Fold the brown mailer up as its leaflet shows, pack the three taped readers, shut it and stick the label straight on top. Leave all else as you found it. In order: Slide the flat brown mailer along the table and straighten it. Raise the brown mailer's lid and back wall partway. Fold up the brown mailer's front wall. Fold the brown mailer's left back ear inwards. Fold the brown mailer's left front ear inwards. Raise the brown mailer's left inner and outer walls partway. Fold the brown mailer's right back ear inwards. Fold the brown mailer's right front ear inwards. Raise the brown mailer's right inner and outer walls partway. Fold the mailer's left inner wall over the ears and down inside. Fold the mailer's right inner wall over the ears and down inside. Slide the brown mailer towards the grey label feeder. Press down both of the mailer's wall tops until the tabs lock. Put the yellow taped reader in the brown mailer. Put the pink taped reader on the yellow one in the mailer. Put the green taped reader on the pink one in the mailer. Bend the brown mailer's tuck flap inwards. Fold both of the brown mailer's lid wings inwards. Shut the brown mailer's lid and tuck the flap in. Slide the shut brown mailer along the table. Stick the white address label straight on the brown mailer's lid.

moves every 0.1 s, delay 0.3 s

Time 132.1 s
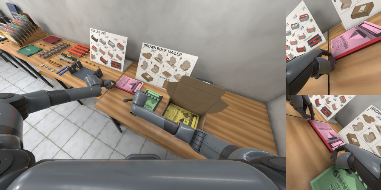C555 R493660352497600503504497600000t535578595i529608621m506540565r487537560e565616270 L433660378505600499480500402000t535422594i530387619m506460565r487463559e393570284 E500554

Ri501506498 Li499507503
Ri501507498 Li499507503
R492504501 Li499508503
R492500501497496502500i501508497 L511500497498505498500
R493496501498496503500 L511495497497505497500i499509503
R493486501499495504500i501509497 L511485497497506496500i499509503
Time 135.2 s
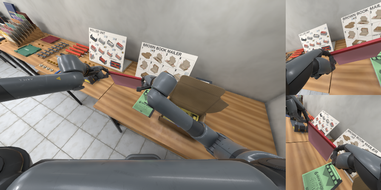C555 R505611338482598508490490599000t535578595i530610620m506540565r487537560e580614266 L443610353522597498502497400000t535422594i530389620m506460565r487463559e378538260 E500554

R494497497i501513494 B467502435
B465502430
B464502430
B465502431
B468502436
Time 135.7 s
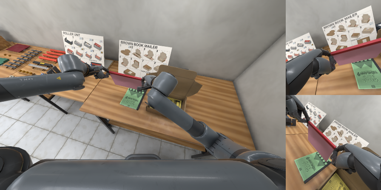C555 R506611338482598508490490599000t535578595i529610621m506540565r487537560e579614269 L443609353522597498502497400000t535422594i529390620m506460565r487463559e377538260 E500554

B472502444
B477501455
R491498500 B484501469
Li499507503 B491500483
R490498501 L509501496
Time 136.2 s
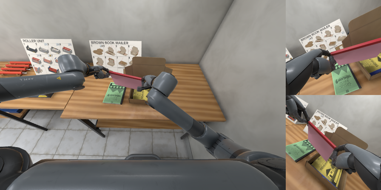C555 R506611338481598508490490599000t535578595i530610621m506540565r487537560e579614268 L443609354522598498502497400000t535422594i529390620m506460565r487463559e377538261 E500554

hold
hold
hold
hold
B500500500
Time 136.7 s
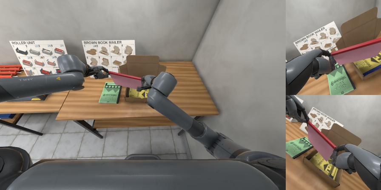C555 R505611338482598508490490599000t535578595i530610620m506540565r487537560e581614265 L443609353522597498502497400000t535422594i529390621m506460565r487463559e379538261 E500554

R493497498501494501500 L513499495
R500497498502493501500 L519499492501505498500i499507502
R509497496502491501500 L528499486501503498500
R520497495502488501500 L537500479501501499500i499506502
R527497495502487501500 L544499476502499499500
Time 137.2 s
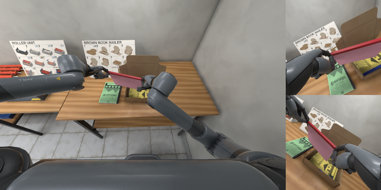C555 R506611338482598508489490599000t535578595i530610620m506540565r487537560e581614265 L444609353522597498502497400000t535422594i529390621m506460565r487463559e379538261 E500554

R530498502502486501500 L547499482502498498500
R528498512502486501500 L546499490502498498500i499506502
R524498522502486501500 L543500501501499499500
R520499527502487501500 L539500509501500499500
R515498525502488501500 L535499510501502499500e517512529
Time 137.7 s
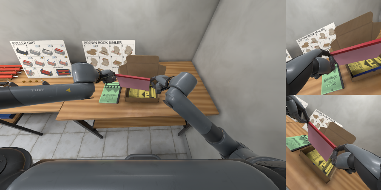C555 R522611339481598508477487597000t535578595i530610620m506540565r487537560e592612257 L458610346523597504516500401000t535422594i530390621m506460565r487463559e379542266 E500554

R509497519502490501500 L530498507501503499500e515508523
R503497512501491501500 L524497504502504499500e512505517
R499497508501492501500 L519497501501505499500i499508502
L515498499501506499500
hold
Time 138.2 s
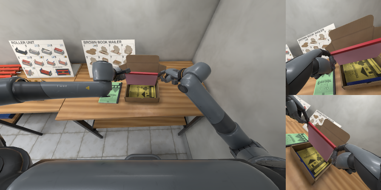C555 R535611351480598507467486593000t535578595i530610621m506540565r487537560e599606257 L471610351522597507527501404000t535422594i530389620m506460565r487463559e387550280 E500554

Ri502514494
Li499508503
R490498498 L511498497
R490502504i501510495 L512502502
R491507511i501509495 L512507510
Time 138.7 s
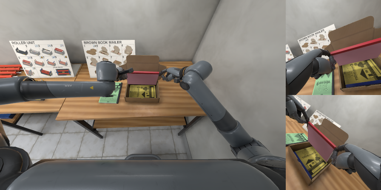C555 R537611353479598507466486593000t535578595i530611621m506540565r487537560e600605259 L473610353522597508528502404000t535422594i530390620m506460565r487463559e389551283 E500554

R491514518501494501500i501509495 L513513518500508499500
R491518522i501510495 L513518523
R491521516i502513493 L512521517
R491521507501495501500i502514493 L511521507i499506502
R490520500i502515493 L511520499
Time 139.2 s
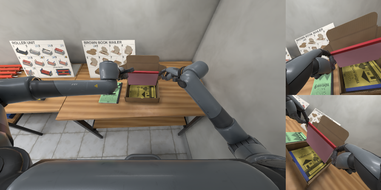C555 R537616360479598507466486593000t535578595i529607622m506540565r487537560e599606261 L473615359522597508527501404000t535422594i529391621m506460565r487463559e391554285 E500554

R490517496i502517492 L511518495501507499500e503509501
R490513492i502517492 L511514490e501504500
R489510487i502515492 L511509486
R488507481 L511506481
R487505476 L510505477501508498500
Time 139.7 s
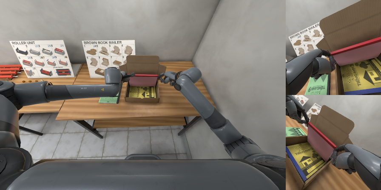C555 R537628363480598508466486593000t535578595i530611621m506540565r487537560e596608261 L473627363522597508527501404000t535422594i529391621m506460565r487463559e394561288 E500554

R487509474i501511493 L509508475i500506502
R487513476i501510494 L509512476
R489517479500495500500 L509517479
R490520482i501510494 L509520482
R490519485 L509518485
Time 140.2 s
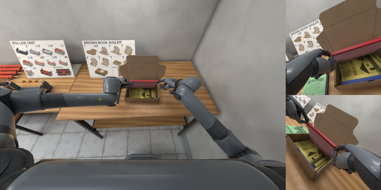C555 R537633354479597509467484593000t535578595i530615619m506540565r487537560e597610252 L472632354523597509526503404000t535422594i530390620m506460565r487463559e391563284 E500554

R491515487i501507496 L508515486
R491511489i501505498 L509511488e500502499
R492508491i501504498 L509507491
R492504495i501505498 L509503495
Ri501506498
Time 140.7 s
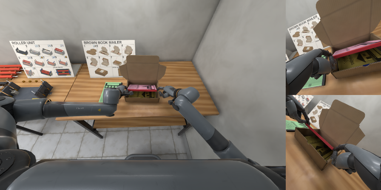C555 R536643346480598509467485593000t535578595i530614618m506540565r487537560e596612241 L471642346523597508525502403000t535422594i530390620m506460565r487463559e390568279 E500554

Ri501506498 L509498497500506499500
Ri501508497
hold
hold
R493498500 L510497499
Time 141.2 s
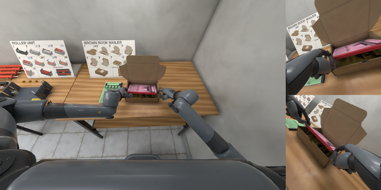C555 R536645344480598508466485593000t535578595i529609620m506540565r487537560e596613239 L471644345523597508524502403000t535422594i530390621m506460565r487463559e390569279 E500554

R494498502500495501500 L510497500500504499500
R494498504 L511498500
R494499504500495501500i501510496 L511498500
R494499502 L510497500
R493498501
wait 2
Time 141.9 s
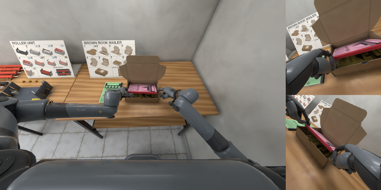C555 R537645346479597508465485593000t535578595i529609621m506540565r487537560e597612241 L472644346523597508525502403000t535422594i530390621m506460565r487463559e390569280 E500554

R493499499i501510496 L508498499
R495499499 L507498499
R496498498 L505497498
R497498498i501510495 L504497498500504500500
R497498499 L503498499i500504502
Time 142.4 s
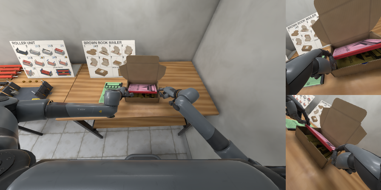C555 R537645347479597508465485592000t535578595i530611621m506540565r487537560e597612241 L472644346523597508525502403000t535422594i529390621m506460565r487463559e390569280 E500554

R499498499500496500500 L501498499
R504496499 L496497499i500502501
R510492500i501505497 L491493500i500503501
R509481499i500498500 L491481500i500499500
R505471499i499493503 L495470500i500496498
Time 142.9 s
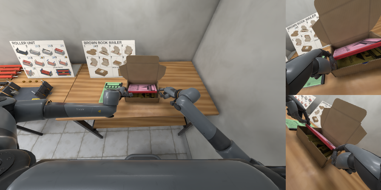C555 R538645346479597507463485592000t535578595i530617618m506540565r487537560e598611241 L471643346523597507524502403000t535422594i529393622m506460565r487463559e390569279 E500554

R502470500i499492504 L498470499
R500475500i499493503 L499476500i500497498e496484499
R499482500 L500482500i500498499e497486500
R500489500 L500489500
R500494500 L500495500
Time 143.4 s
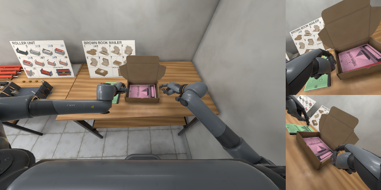C555 R541633346478597507461485591000t535578595i530614619m506540565r487537560e603607243 L468632346524597507522502402000t535422594i529392621m506460565r487463559e386562277 E500554

R500498500
hold
hold
hold
B500500501
B502500507
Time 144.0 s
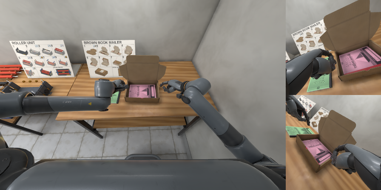C555 R541628346478597507461485591000t535578595i530610620m506540565r487537560e604606245 L468627346523597507522502402000t535422594i530390620m506460565r487463559e385557277 E500554

B505500520
R499500501 L499500500 B508500535
B511501549
L497500501 B514501559
B516501566
R499500500 B517501570
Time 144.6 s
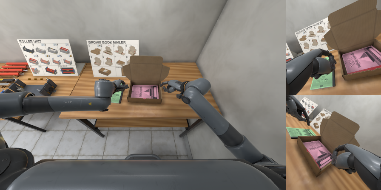C555 R540628346478597507461485591000t535578595i530610620m506540565r487537560e603606245 L468627346523597507522502402000t535422594i530390620m506460565r487463559e385557277 E500554

R499500500 B517501573
L500500499 B518501574
B517501571
B516501566
B514501557
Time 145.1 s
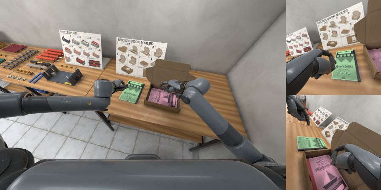C555 R540628346478597507461485591000t535578595i530610620m506540565r487537560e604606245 L468627346523597507522502402000t535422594i530390620m506460565r487463559e385557276 E500554

R501499499 B511501546
B508501532
L502499499 B505500519
R502500499
R502500499 L502500500
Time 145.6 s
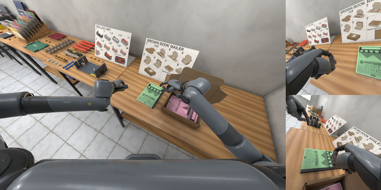C555 R540628346479597507461485591000t535578595i530610620m506540565r487537560e604606245 L468627345524597507522502402000t535422594i530390620m506460565r487463559e385557276 E500554

hold
hold
R500500500
hold
hold
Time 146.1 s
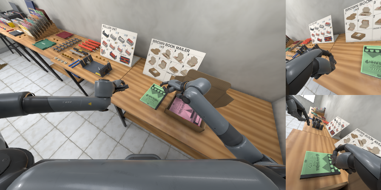C555 R541628346478597507461485591000t535578595i530610620m506540565r487537560e604606245 L468627346523597507521502402000t535422594i530390620m506460565r487463559e385557277 E500554

hold
R493501496500502499500 L508501506500504501500
R486502493499503498500 L517503514500508502500
R482504491499504497500 L525504522500513503500
R479504490499504497500 L531505527500516504500
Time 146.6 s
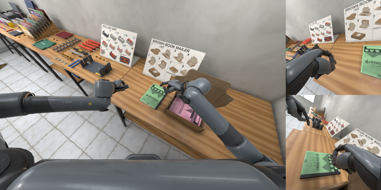C555 R541628346478597507461485591000t535578595i530610620m506540565r487537560e604606245 L468627346523597507522502402000t535422594i530390620m506460565r487463559e385557277 E500554

R476505488499505497500 L535505529500517505500
R473506486499506496500 L535505528500516504500e530502529
R472508485499507496500 L534505528501517504500e532498528
R472510486499507496500 L533507528501517504500
R473513487499506495500 L532509527501517504500
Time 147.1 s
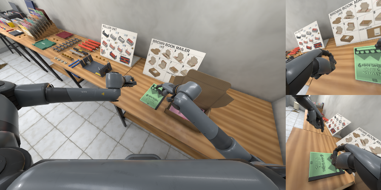C555 R531630341484598507468488594000t535578595i530610620m506540565r487537560e598611244 L482630358518598501497501400000t535422594i530390620m506460565r487463559e396561289 E500554

R474515487499506495500 L532513526501517504500
R476518487499507496500 L531517525500517504500
R478520488498507496500 L529520524500517504500
R480521490498506496500 L528523523501517504500
R482520491499505496500 L527526522501516504500
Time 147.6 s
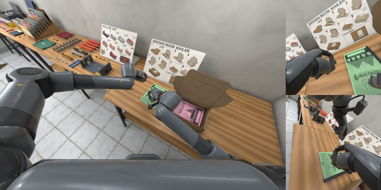C555 R516637333493600506479492598000t535578595i530610620m506540565r487537560e586617245 L500635373510599497466501406000t535422594i530390620m506460565r487463559e414561303 E500554

R484520492499505497500 L524526520500515504500
R485520493499505497500 L521523517500513504500
R491520496 L512520509501508502500
R498519499 L503520502
R501520501 L498521498
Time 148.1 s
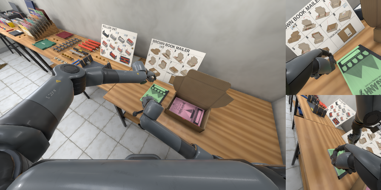C555 R506648328501600504490496599000t535578595i530610620m506540565r487537560e575621244 L514647385501600494439496421000t535422594i530390620m506460565r487463559e440564310 E500554

R502520504e504499501 L498520496
R504513507e504499504 L496513494
R506505510e503499505 L495505491e487495502
R506501510e502499505 L494503489
R504500507 L495502491
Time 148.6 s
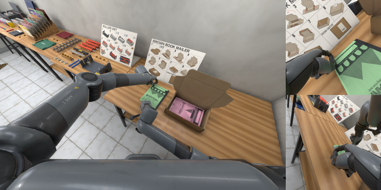C555 R504659328503600504493496600000t535578595i530610620m506540565r487537560e574622244 L517658387499600495433496426000t535422594i530390620m506460565r487463559e451572308 E500554

R503501505 L497502494
Li499508504
Li499510505
Ri501506498 Li499512505
R503501501 L497502498i499509504
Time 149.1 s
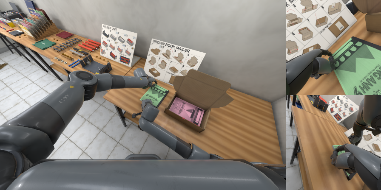C555 R506660331502600504492496600000t535578595i529606622m506540565r487537560e575621246 L515659383499600496434496425000t535422594i530382617m506460565r487463559e445570309 E500554

R503501498499502500500i501507498 L490502498499499500500i499510505
R503502494499503500500i501508497 L480502498499498500500i499511505
R503501490500504500500i501508497 L469502498500496500500
R504501489500504500500i501508497 L462502495499495499500i498516506
R505501490500504501500 L459502492499495499500i498517507
R507501492499505501500i501509496 L460503489499495499500i498518507e462496492
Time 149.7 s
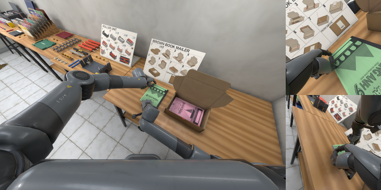C555 R506660330501600504492496600000t535578595i529607622m506540565r487537560e575621244 L511659383500600495435496424000t535422594i531380617m506460565r487463559e441569308 E500554

R510502494499505501500i501509496 L463503486499495499500e463496489
R511502497499505501500i501513495 L464503482499496499500i498519506
R512502499499504501500i501513495 L465503479499496499500i498520506
R512502502498504501500 L467503476499496499500i498521506
R512502506498504501500i502518492 L471504473500496499500i498521505
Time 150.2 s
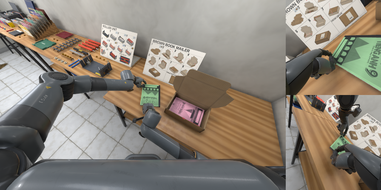C555 R508660324499600505497495600000t535578595i529603623m506540565r487537560e577621238 L491659381502600496445497416000t535422594i530383618m506460565r487463559e423568305 E500554

R512503509498504501500 L474504470500497498500i498521505
R512503513497504501500 L478504467500497498500
R511503516497504501500i502522492 L482504465499497498500i498520504
R508503518497503500500i503523491 L489504467499499498500
R504502517497502501500i503524490 L495504471499500499500e484499483
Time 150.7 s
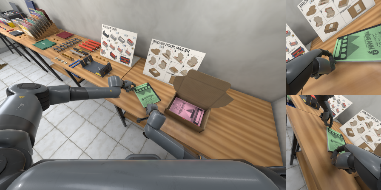C555 R514660324497600505503495600000t535578595i528599624m506540565r487537560e580620234 L471660372504600497457499410000t535422594i529391620m506460565r487463559e404571294 E500554

R499502515497500501500 L500505477499502499500i499514503
R495501511i502522490 L504505482498503499500i499511502
R493500507 L508505487i499509502
Ri502518491 L510505490
Ri502517490 Li499507502
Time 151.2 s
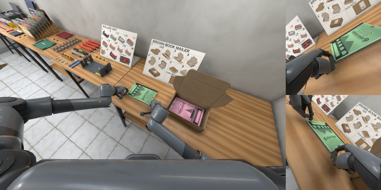C555 R519660330496600503511498599000t535578595i529608620m506540565r487537560e579621238 L461660360505600501468502405000t535422594i529399623m506460565r487463559e392572281 E500554

Li499506502
Ri501512493
Ri501510495 Li500505502
Ri501508496 Li500504501
R490495502501494502500i501508496 L511503493i500503501
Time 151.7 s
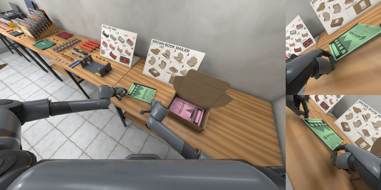C555 R520661331497600501513499599000t535578595i530618617m506540565r487537560e578621238 L460659358505600501469502405000t535422594i529398623m506460565r487463559e391573280 E500554

R490492502501494504500i501509495 L511499493497506497500i500501501
R490485502502494505500i501509495e508498503 L511491494496506496500i500501501
R491476501503493505500i501508495 L511480494496506495500i500499500
R491468501503493505500 L512469495497506495500i500497499
R492462501503494505500i501507496 L513463495498506495500i501495498
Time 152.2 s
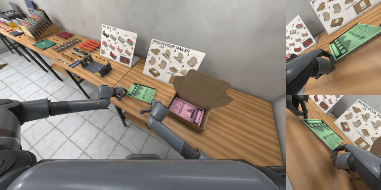C555 R520660331495600501514499599000t535578595i530616619m506540565r487537560e578621238 L459659358506600500469501405000t535422594i529398623m506460565r487463559e390572279 E500554

R492458502503494505500i501508496 L513459496498506494500i501494498
R492456502503494505500i501507496 L513455496498506494500i501494498
R494454503503492505500i501506496 L513453494498504494500i501494498e496466500
R497454504503489505500i501506496 L514453490499502494500i501494498
R503455507503485504500i501507496 L516455484500498494500i501494497
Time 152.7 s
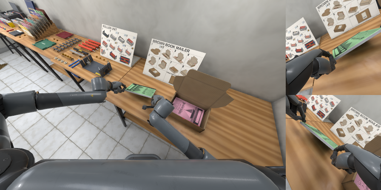C555 R520644331489599505515496599000t535578595i530616619m506540565r487537560e580620238 L459644358512599495469499405000t535422594i529397623m506460565r487463559e387560279 E500554

R507460510503480503500i501506497 L518460476501493494500i501494497
R510466513504477502500 L520466471502490495500
R511472515504476501500 L522473470502489497500i500498499
R509478514504477501500 L522479472503490498500
R505484512503480501500 L521485477503492498500i500502501
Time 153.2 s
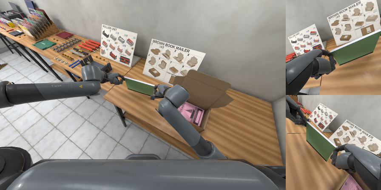C555 R524622335482598508502493600000t535578595i530610620m506540565r487537560e583619244 L461621353521598497482501402000t535422594i530386619m506460565r487463559e383548273 E500554

R501488509503484501500 L518489482502496498500i500504502
R498492505502488501500i501512495 L515493486501500499500i499506503
R495495502502490501500 L513495490501503499500i499507504
Li499508504
Ri501513494 Li499508504
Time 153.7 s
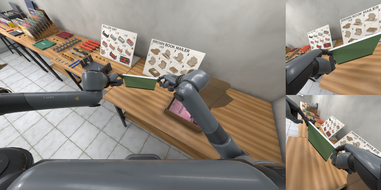C555 R532612342480598507473488596000t535578595i529607621m506540565r487537560e592613251 L467612342522597508511505401000t535422594i530381616m506460565r487463559e381549270 E500554

Ri502514494 Li499509504
Li499510504
R491498498 Li499510504 B500500499
Ri502514494 L511497497i499509503 B499500493
Ri502514493 B497500480
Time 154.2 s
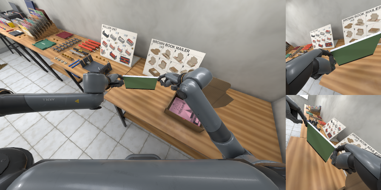C555 R533611343480598507469487594000t535578595i529607621m506540565r487537560e593613251 L468611341522597509514506401000t535422594i530386619m506460565r487463559e381549270 E500554

B494500465
R492498496 L514496496 B491500452
R492498496500494502500 Li500502501 B490501442
R492499496i501511495 Li500501500 B489501434
L512496498 B488501428
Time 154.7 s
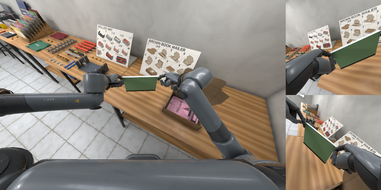C555 R533611343480598507470487595000t535578595i530611620m506540565r487537560e594613251 L468612341522597508514505401000t535422594i529394622m506460565r487463559e382549270 E500554

Ri501511495e500500503 Le502496503 B487501426
L512496497i500499500 B486501424
Ri501508496 B487501427
Ri501507497 Li500498500 B488501432
Ri501506497 Li500499500 B490501440
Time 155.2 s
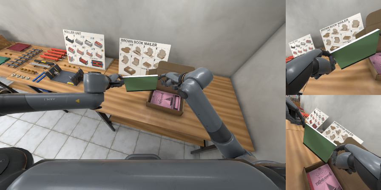C555 R534611343479597507471487595000t535578595i530614619m506540565r487537560e593613250 L468611341522597508514505401000t535422594i529394622m506460565r487463559e382549271 E500554

Ri501505498 B491501450
R488499498i501507496 L510497498i500500499 B493500463
Ri501507496 Li500501500 B495500476
B498500489
R488499498i501509496 L509497497i500503501
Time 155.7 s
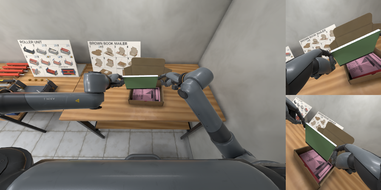C555 R534611343479597507471487595000t535578595i530612620m506540565r487537560e593613251 L468611341522597508514505401000t535422594i530389621m506460565r487463559e381548271 E500554

Li500504502
Li500505502
Ri501512495 Li500505502
Li499506502
Ri502513494
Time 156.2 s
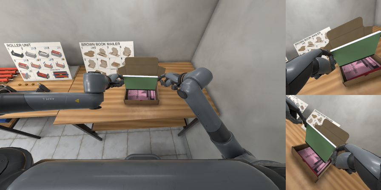C555 R533611343479598507470487595000t535578595i529607621m506540565r487537560e593613251 L468611341522597509514505401000t535422594i530387619m506460565r487463559e382548271 E500554

Ri502514494 Li500506502
hold
Ri502514494
Ri502514494
L511497497501507499500
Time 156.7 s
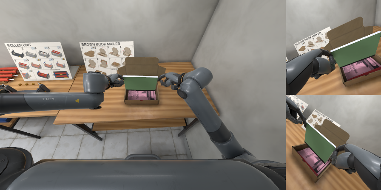C555 R533611343479598507470487595000t535578595i529607621m506540565r487537560e593613251 L468611341522597509514506401000t535422594i530389620m506460565r487463559e381548271 E500554

R491499504i502513494 L512498503i500504502
R491501514501493500500 L514499513i500504502
R493504525i501509495 L516500524i500503501
R494506533i501507495 L517502533i500502501
R494509534 L518506533
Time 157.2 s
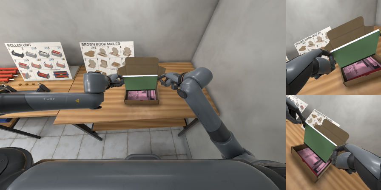C555 R533611344479597507471487595000t535578595i530613620m506540565r487537560e593613252 L467611342522597509515506401000t535422594i529392621m506460565r487463559e382548272 E500554

R494512529i501510494 L517509528i500501500
R492517517 L515514516i500501500e510510513
R490522505501493501500i501510495 L513519504i500501500e506510507
R489520495 L512517495
R489514490 L512513490
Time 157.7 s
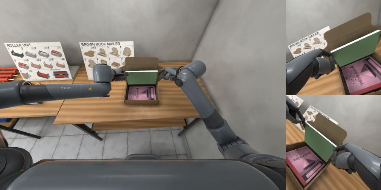C555 R535616360480598507470487595000t535578595i530611620m506540565r487537560e591610262 L470616358522597508515505401000t535422594i529391621m506460565r487463559e387554280 E500554

R489510484i501509496 L512508484i500501501
R489507478i501510496 L511504478501507498500
R488507473i501510496 L511504473
R488508470 L510506471i500502500
R489513471 L510511471i500504501
